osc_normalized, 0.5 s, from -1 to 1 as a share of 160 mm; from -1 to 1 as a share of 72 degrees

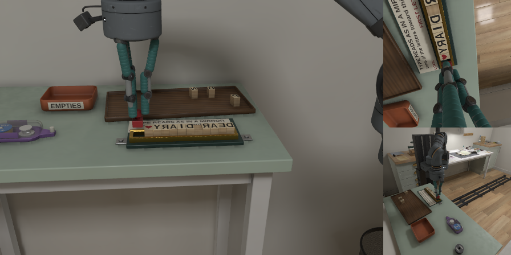R 543 -241 73, 0 0 -100, -48 88 0, 14. Camera 516 408 342, -11 -89 -43, -99 11 2

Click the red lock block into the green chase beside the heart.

[-0.003, 0.000, -0.098, 0.004, -0.009, -0.002, 1.00]
